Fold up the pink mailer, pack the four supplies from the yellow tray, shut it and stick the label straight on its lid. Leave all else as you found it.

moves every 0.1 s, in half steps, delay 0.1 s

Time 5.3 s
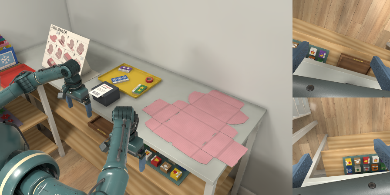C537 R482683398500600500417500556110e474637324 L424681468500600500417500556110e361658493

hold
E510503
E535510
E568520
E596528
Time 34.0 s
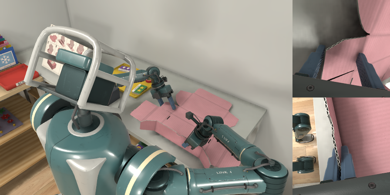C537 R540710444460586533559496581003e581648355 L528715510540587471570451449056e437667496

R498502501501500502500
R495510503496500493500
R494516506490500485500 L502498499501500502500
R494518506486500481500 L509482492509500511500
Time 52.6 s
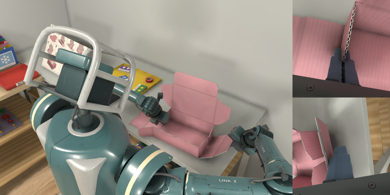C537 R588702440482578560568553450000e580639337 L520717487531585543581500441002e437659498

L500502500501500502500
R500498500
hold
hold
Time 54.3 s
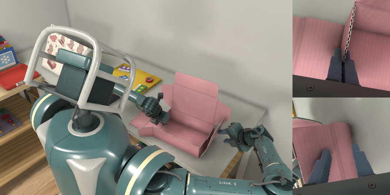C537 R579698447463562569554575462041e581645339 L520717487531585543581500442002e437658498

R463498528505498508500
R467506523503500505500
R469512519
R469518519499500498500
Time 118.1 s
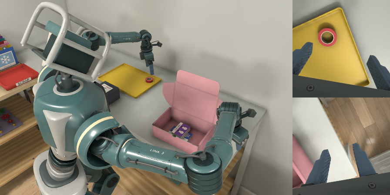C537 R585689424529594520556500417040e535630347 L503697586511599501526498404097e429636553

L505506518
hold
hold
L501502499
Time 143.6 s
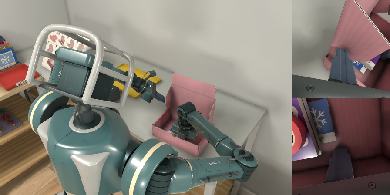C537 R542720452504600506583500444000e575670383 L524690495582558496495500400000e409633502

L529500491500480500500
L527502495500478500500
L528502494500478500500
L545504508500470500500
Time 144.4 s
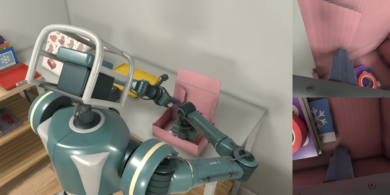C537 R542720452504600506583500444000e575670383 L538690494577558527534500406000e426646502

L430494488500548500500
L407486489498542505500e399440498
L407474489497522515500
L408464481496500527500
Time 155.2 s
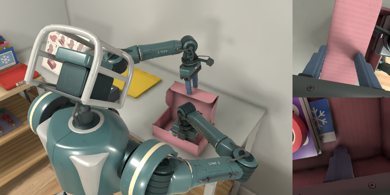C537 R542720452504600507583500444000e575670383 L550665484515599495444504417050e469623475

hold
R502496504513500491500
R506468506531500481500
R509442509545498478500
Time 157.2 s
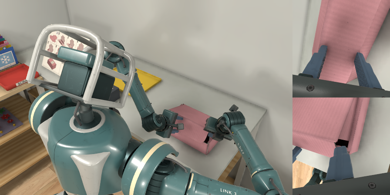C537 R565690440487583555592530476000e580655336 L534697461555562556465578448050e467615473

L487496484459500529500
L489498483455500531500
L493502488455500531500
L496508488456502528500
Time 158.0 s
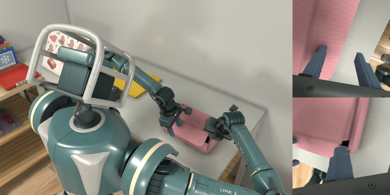C537 R565691440487583554592530476000e580655336 L531701456524596510445522419049e457621485

L499522498495500503500
hold
hold
hold
hold
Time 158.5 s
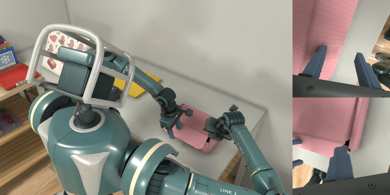C537 R565691440487583554592530476000e580655336 L531704455522597507445518419050e457625486

hold
R500500500
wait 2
R504500498 L500506500
R518490491 L497496499
R534478484 L493484495497500504500
R541472480 L487472489494504501500
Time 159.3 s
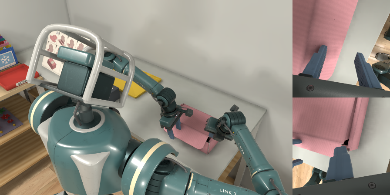C537 R567689438487583554592530476000e580654334 L530703455522597506444518419050e457624487

R538474482 L483468482489508501500
R524484489 L476468477485512501500
L471466472480514501500
L467468463482510505500
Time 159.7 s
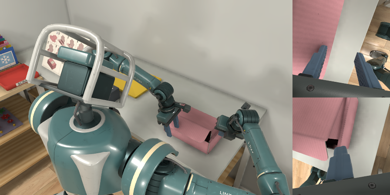C537 R574684435487583555592530476000e579653331 L527697452521598498440511421050e453623489

L465476460487504509500
L479486473492500507500
hold
hold
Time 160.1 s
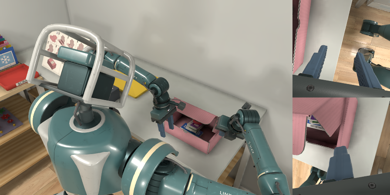C537 R574684435487583555592530476000e579653331 L520691444517598487436501423050e449623491

hold
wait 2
L499500498
hold
hold
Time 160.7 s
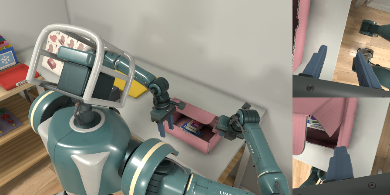C537 R574684435487583554592530476000e579653331 L520692444516598487436500423050e449623491

hold
R514482526488514511500 L504490500498502505540
R529462550477526524500e524498596 L510480501494502510540e511494492
R532456560471530527500 L513478502494500510540
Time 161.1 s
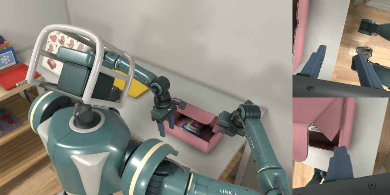C537 R576681439486585550588534468000e580653335 L521690444514598486436498423057e450623490

R527458558471530527500 L512478501494500510534
R504474566476520522500 L511476499494500510500
R478492578482508517500 L512478501494502510500
R462502582485502515500 L512478501493502508500
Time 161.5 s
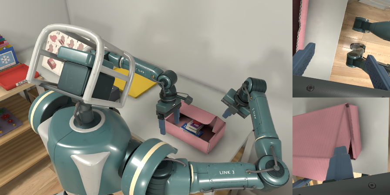C537 R579674453476590536574541446000e584651360 L524685444506598481436489424093e453622488

R458506577487502514500 L512478501493500508500
R460516551490500510500 L511478499494500510500
R467524520494500506500 L509480500496502509500
R483518502 L506488499
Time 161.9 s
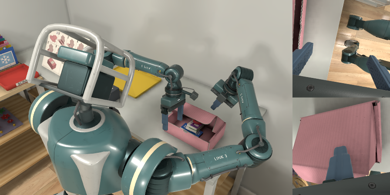C537 R570676467468591527570542442000e580650380 L526680444499597476437481425096e457622486

L502496499499500503500
hold
R500500500
L503500501
R497500499500498500500 L508502507500498500500
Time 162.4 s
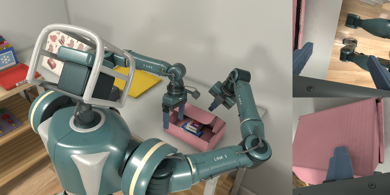C537 R569678467468591527569542442000e580651380 L526679444497597475437479425096e458622485

R495502498500496500500 L514506513500496500500
L511510512
R496502497 L506512506
R498504496 L504514503
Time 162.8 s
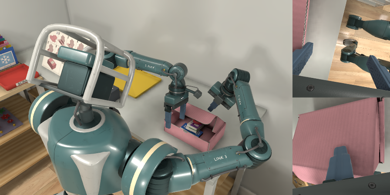C537 R568678467467591527570542443000e580651380 L529680446497597475438479424096e459624485

R498504496 L503520501
R498504496 L502528504503500496500
R498504496 L502534504506500494500
R495504496 L503536505506498494500
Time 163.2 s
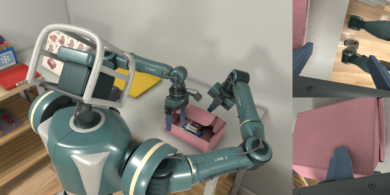C537 R568679466467591527570542443000e580652379 L529684447498597476438480424096e460625485

R495506496 L506534506506500494500
R497506495 L507534508508500493500
R497506495 L507534508508500493500
R495508496 L507534508508500493500
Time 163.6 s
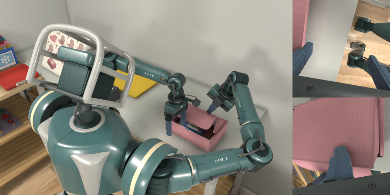C537 R567680465467591527570542443000e580652378 L530692448503598481437487423096e460627486

R494508494 L507534510510500493500
R494508494 L509532509511500492500
R494508494 L508526507510500493500
R498506496 L505516504504500495500
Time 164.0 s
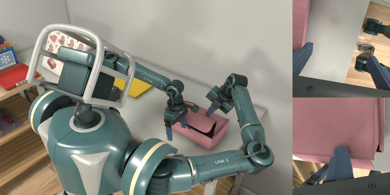C537 R566682463467591527570542443000e581654376 L532700450509599490437498422096e460629486

L499506503501500497500
hold
hold
R520488482
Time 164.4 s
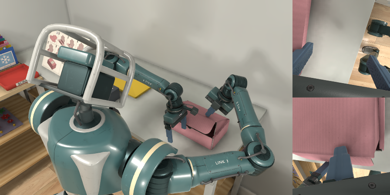C537 R566683463467591527570542443000e581654376 L532701451511599491437500422096e460629486

R541480467
R560498459508502502500
R568524461514502506500
R556546474515502508500
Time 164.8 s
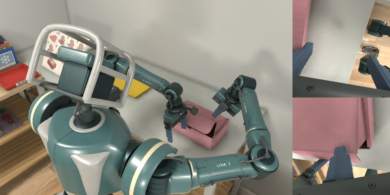C537 R573681457467590529570544444000e582653370 L532701451511599491437500422096e460629486

R536556492513500507500
R518562508510500506500
R507562517510500506500
R495552516
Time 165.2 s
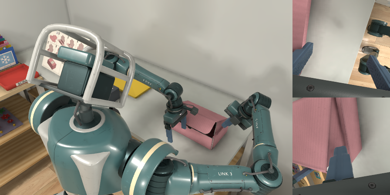C537 R583694455462584539567554449000e582661363 L532701451511599491437500422096e460629486

R491538512
R492530507
R496526502
hold
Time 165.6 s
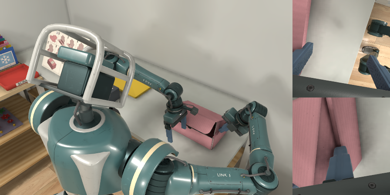C537 R581701458461583541566556450000e581664364 L532701451511599491437500422096e460629486

R500520500 L503502501
hold
hold
L507502508
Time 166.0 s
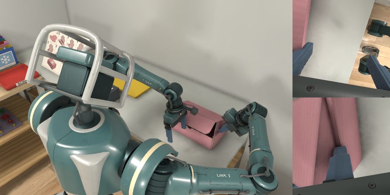C537 R581701458461582541566557450000e581664364 L532701450511599491437500422096e460629486

L513502516
L515500519e504498495
L515500519500502500500
L515500519
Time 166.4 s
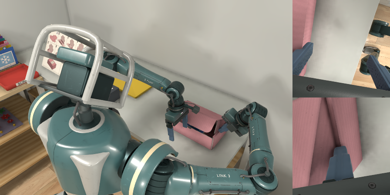C537 R581701458460582541566557451000e581664364 L534701453511599491437500423096e461629485

L515502519
L515502519
L515502519500502500500
L509502513
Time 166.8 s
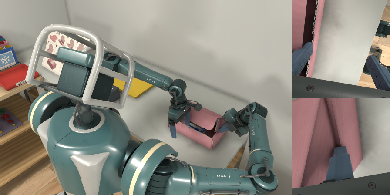C537 R581701458460582541566557450000e581664364 L537701457511599491436500423096e462631485

hold
hold
L506502506
L507504510
L506512506
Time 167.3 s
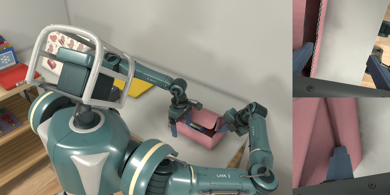C537 R581701458460582541566557450000e581664364 L538701458511599491435500424096e462631485

L504518503
L502520504
R500518500 L502518504
R504504498 L501514502
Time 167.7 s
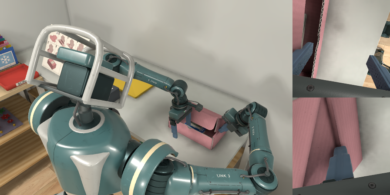C537 R581701458460582541566557450000e581664364 L538704459511599491435501424096e463633485

R507484496
R512452496495500498500 L500504500
R514424497490500499500 L499502498
R510418510486500499500e502450546
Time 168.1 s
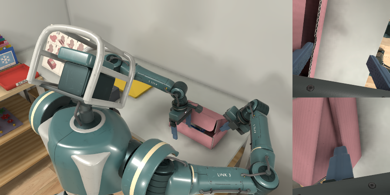C537 R583694457461584539566555449000e582660366 L538705459511599491436501424096e463634485

R499424528481500499500
R479452550479500500500
R462484564482500501500
R452504558
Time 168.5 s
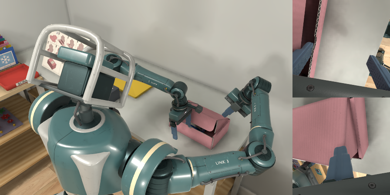C537 R582681463461588528566548442000e580652378 L538705459511599491436501424096e463633485

R449512541497500499500
R467510520
R488504507
hold
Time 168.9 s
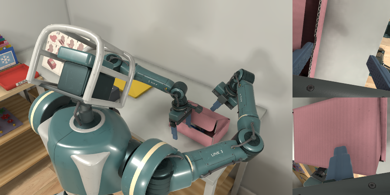C537 R572682472461589524566545440000e577652388 L538705459511599491435501424096e463633485

hold
R496512493500502500500
R491524487500504500500
R491528487
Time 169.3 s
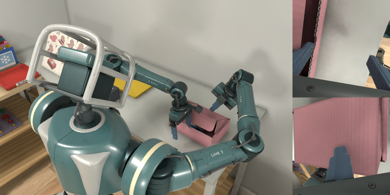C537 R572683472461589524566545440000e577652387 L538705459511599491435501424096e463633485

R492524489
R493522490
R493520490 L500500500
R493520492 L501494502
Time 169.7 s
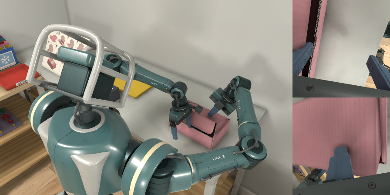C537 R570688469462589525565545439000e579656383 L538706459511599491435501424096e463633485

R494520494 L499486503500502500500
R494520494 L498480501
R494522494 L496476497500502500500
R494522494 L488474486
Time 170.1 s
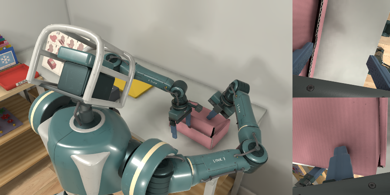C537 R569692468462589525565545439000e579657381 L538704459511599491435500424096e462633485

R497522495 L478472476
R498522496 L467468477
R498520496 L461462487
R498518496 L458460502
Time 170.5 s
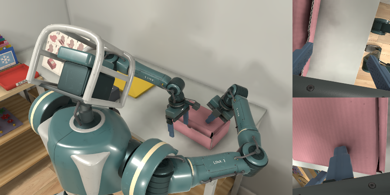C537 R568697467462589525565545439000e579660380 L533697455511599491434500425096e459628486

R499518498 L460466515
R499518498 L474480512
R500516500
R500512500
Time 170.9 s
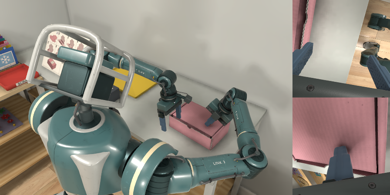C537 R568700466462589525565545439000e579661379 L525690456511599491434500425096e451623490

R500510500
hold
hold
R500480500 L481490537500470496460
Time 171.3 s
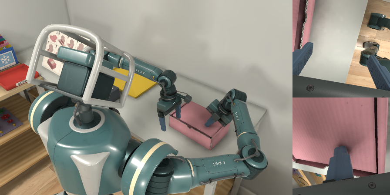C537 R568701466462589525565545439000e579662379 L525690456511599491434500425096e451623490

R500450500499500498500 L460480574501440493460
R498430496501500486500 L452476587501428490460e415466523
R498430488502500470500 L452476585501428490460e417468515
R499434482502500453500 L454476584501430490460e422474510
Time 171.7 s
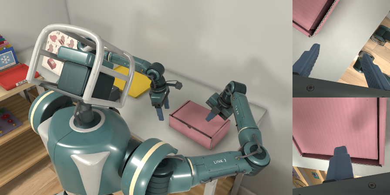C537 R567691465469592525569540439000e580657379 L517686471520598498473504404069e439619494

R499434478503498442500 L452476585502430492467
R497432474503498437500 L452476585501430493500
R500438475502500440500 L452476585500430491500
R500462487501500463500 L453478586501428490500
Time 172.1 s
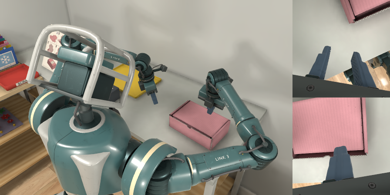C537 R567676460511596527580508440000e581646376 L507680490524596510526504404033e422614495

R498488496 L453478586502428492500
L455476585502430492500e459486492
L458478577502434492500e468486492
L474486548502460495500e484492495
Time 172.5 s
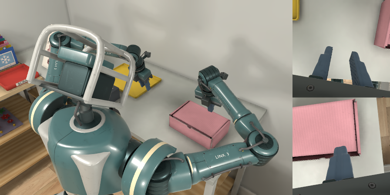C537 R567673459520594527580500440000e581643376 L496675509522594525572501431032e411612495

hold
L500500500500498500500
hold
L500500500
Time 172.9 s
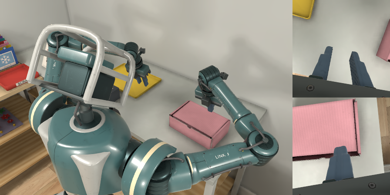C537 R567673459520594527580500440000e581643376 L494674512521594527580500440032e409611494

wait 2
B499500505
B498500517
B495501533
B493502548
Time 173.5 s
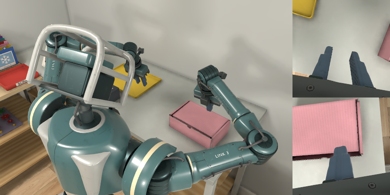C537 R565673461519594528581500442000e581643379 L491674513520594528581500442032e406611493

B492502559
B491502564
B491502562
B492502554
